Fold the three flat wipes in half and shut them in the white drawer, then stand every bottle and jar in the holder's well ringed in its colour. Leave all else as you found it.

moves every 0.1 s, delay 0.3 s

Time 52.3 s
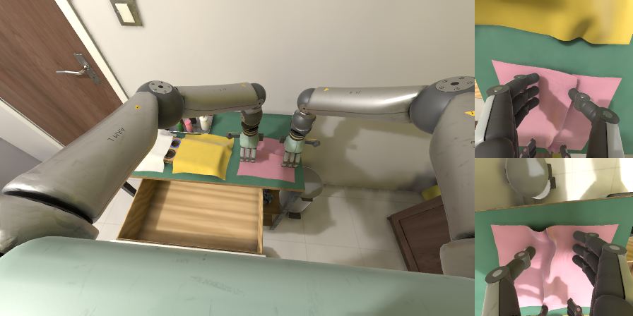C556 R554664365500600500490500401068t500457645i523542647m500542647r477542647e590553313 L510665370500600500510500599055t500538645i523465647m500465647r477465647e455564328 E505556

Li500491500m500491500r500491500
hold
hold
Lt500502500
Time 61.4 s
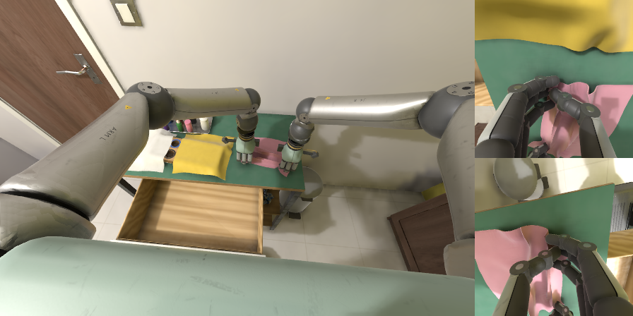C556 R551666355500600500480500402000t500503639i523497641m500512647r477497642e594553311 L506667365500600499515502599000t500502640i523500642m500486646r477498643e449564329 E505556

R499489499i500499500 L499489499m500518493r500503499
R499491499t500511493i500499500m500482493 L500491499t500487493i500501500
R499495499t500512493i500499500m500481493r500499500
Rt500508495i500501501m500483493r500501501 Li500501500m500519493
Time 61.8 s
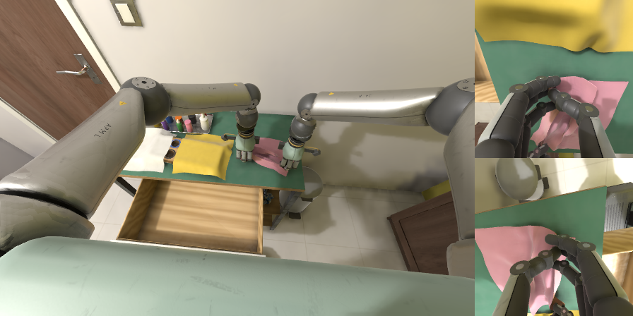C556 R551661355500600500480500402000t500503639i523496641m500512648r477496641e595551311 L506662365500600499515501599000t500500640i523501641m500485647r477501642e448562330 E505556

Rt500502498i500504502m500487495r500504502 L499499499t500487492
Rt500497502i500506504m500490497r500507504 Li500502500m500520493r500502500
Rt500492503i500508504m500494498r500508504
R499496499r500506503 L499496498t500487492
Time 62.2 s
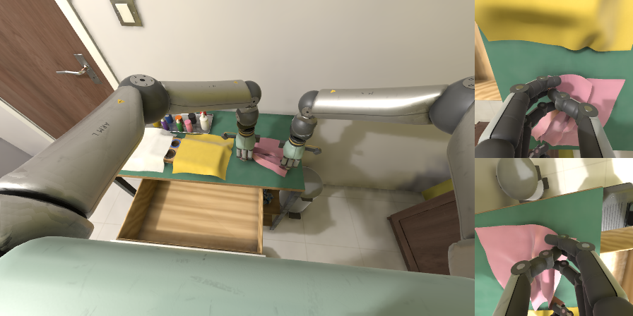C556 R551660355500600500480500402000t500502640i523496642m500512648r477496642e596550311 L506661365500600499515501599000t500499640i523502641m500484648r477502641e447561330 E505556

R499493498t500495501 L499493496m500521492r500502499e501493501
R500490498t500497501m500496499 L498490495t500486492e500489502
R500489497 L498489495i500501500e497489500
R499488497 L498488494e498490501
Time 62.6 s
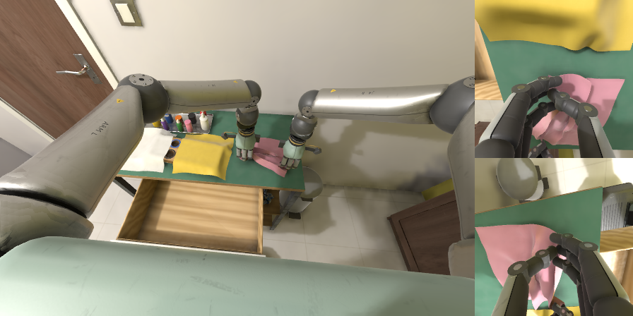C556 R550659355500600500480500402000t500496642i523503645m500510648r477503646e596550311 L506660364500600499515501599000t500499640i523503641m500485648r477503642e447561329 E505556

R499488498m500497499 L498488494m500522492r500502500e499489501
R499488498 L498488495t500486491e500488501
R500489498t500500501 L498489495i500501500e500489501
R500491498 L499491495m500523491r500502499
